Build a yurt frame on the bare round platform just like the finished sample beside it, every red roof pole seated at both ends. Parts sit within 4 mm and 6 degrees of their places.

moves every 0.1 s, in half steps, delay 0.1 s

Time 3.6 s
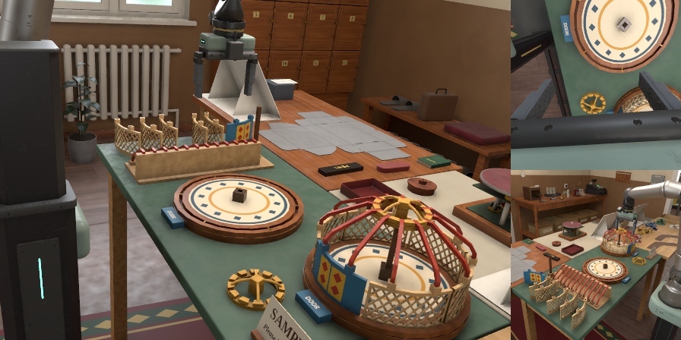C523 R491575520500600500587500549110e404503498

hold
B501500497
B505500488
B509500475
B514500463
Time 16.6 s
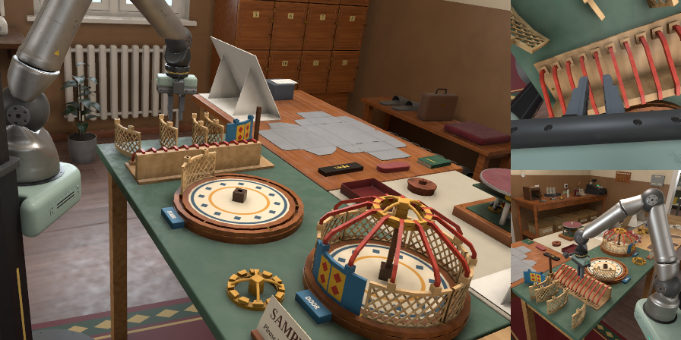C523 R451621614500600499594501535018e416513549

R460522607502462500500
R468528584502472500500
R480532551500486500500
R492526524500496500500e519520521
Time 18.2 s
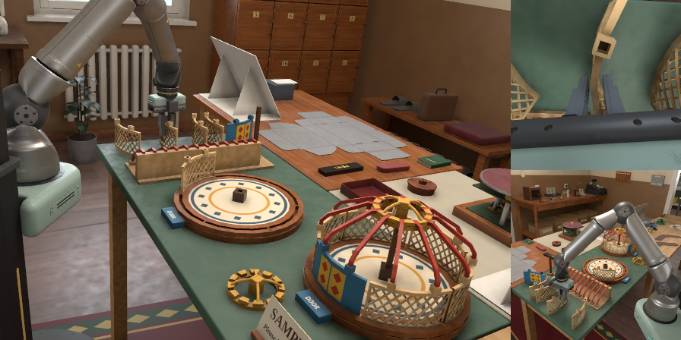C523 R442644636499600500580501560018e428527568

hold
hold
R500500500500500500482
hold
hold
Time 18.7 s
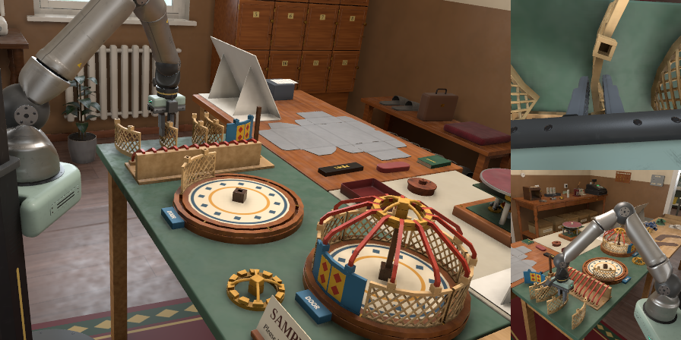C523 R441644636500600500580500560006e428527568

hold
R502496500
R502478500
R500454500500504500500
R500420498500520500500
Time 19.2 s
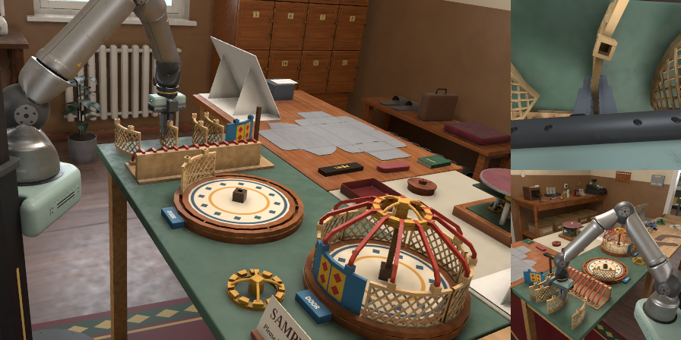C523 R442640636500600500580500560006e426525566

R506394494500538500500
R528388478502560500500
R553400460502582500500e461462453
R576426441500592500500e477474456
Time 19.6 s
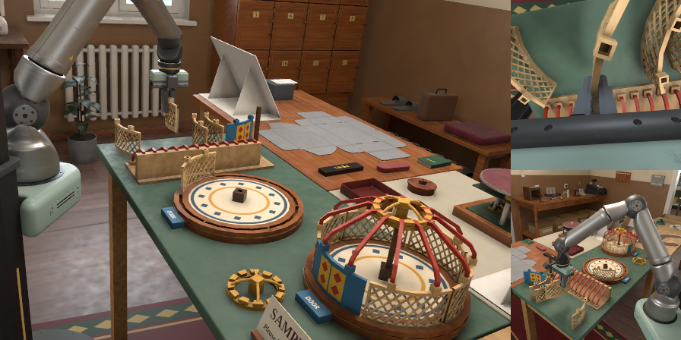C523 R446618632500600501596499527006e416515556

R593452428500594502500
R600474423502594500500
R604488421500594500500
R604500419500594500500
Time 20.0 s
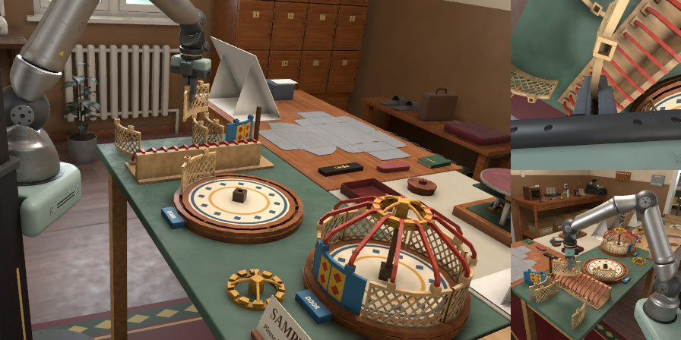C523 R464609619501600502593500464006e415513551

R606510419500594498500
R604518419500594498500
R602526421500594498500
R602528421500594498500
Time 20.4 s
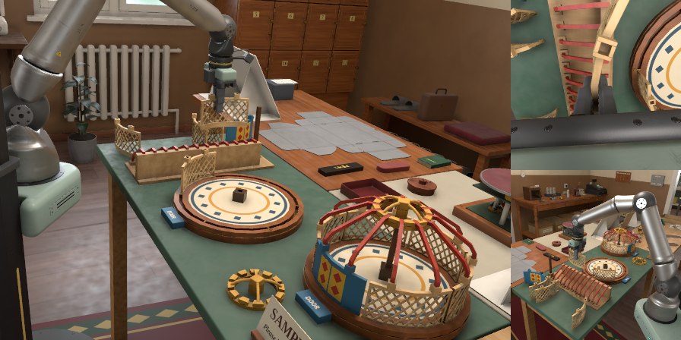C523 R487610601502600501545500411006e421515549

R600528421500594498500e552534498
R602530421498594498500e556540498
R602532421498594498500
R600534423498590498500
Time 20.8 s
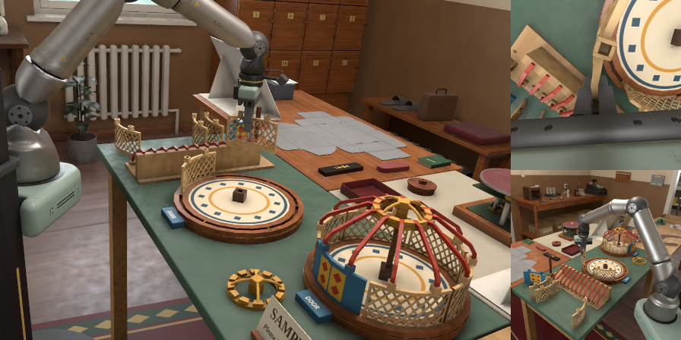C523 R510617583502600499474500404006e432523549

R596538425498582498500
R585548432500558498500
R570556445500534498500
R540552469500516498500
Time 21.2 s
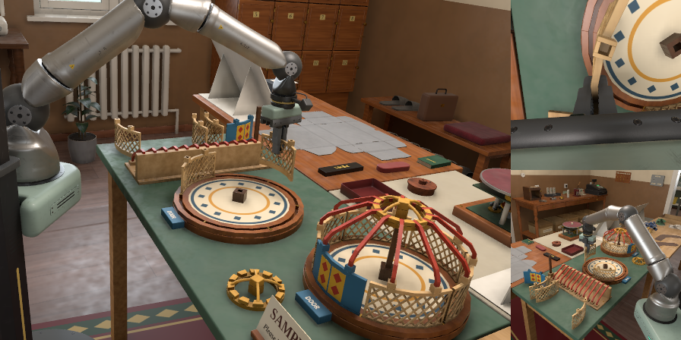C523 R531626566501600497424499435006e447537550

R513540491
R500520502500500498500
hold
hold
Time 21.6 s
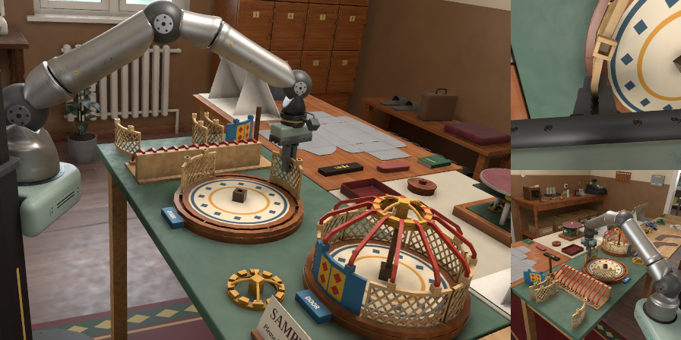C523 R536634562502600497419500441006e452543549

R500498500
hold
R500504500
R498508500
R498508500
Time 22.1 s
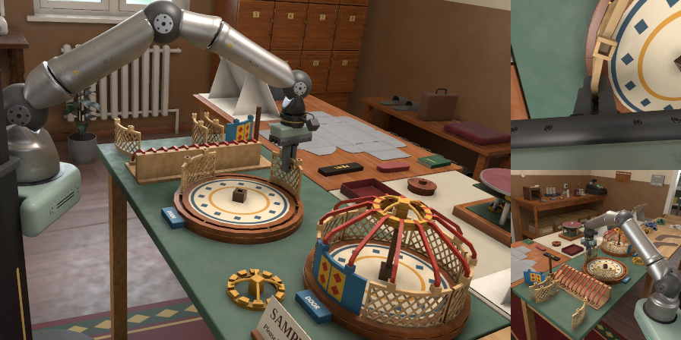C523 R536635562502600497419500441006e452543549

R500506500
R500508502500498500500
R498508502
R498508502502498502500
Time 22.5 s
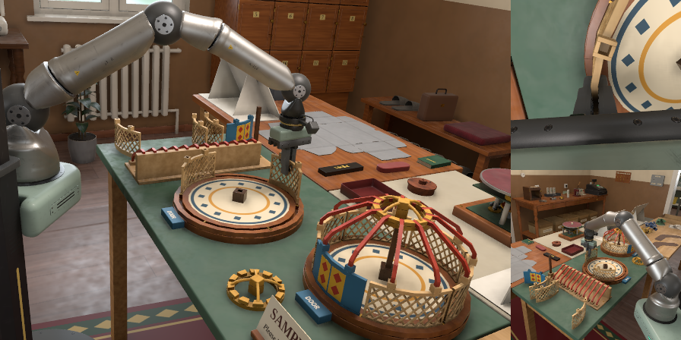C523 R536637563502600497420500440006e452544549

R500510500
R502512498504500502500
R502510498504500502500
R500508496
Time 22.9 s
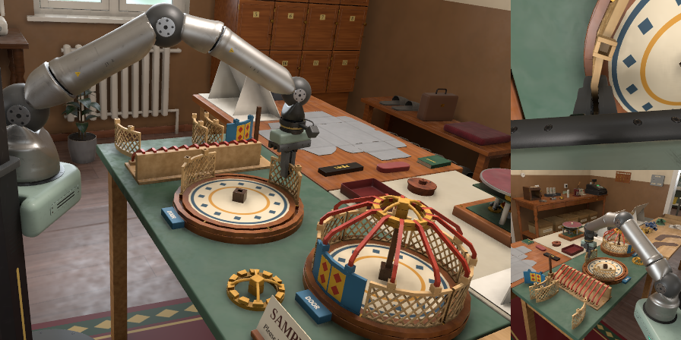C523 R536639563501600499420500440006e454545548

R500504498502500500500
hold
hold
hold
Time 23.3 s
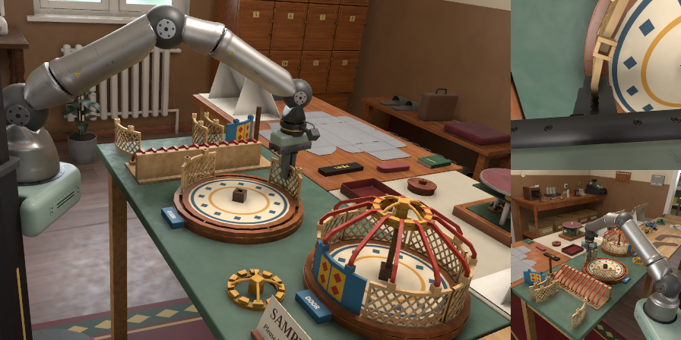C523 R536639562500600500420500440006e454545548

R500502500500500500512
hold
hold
hold
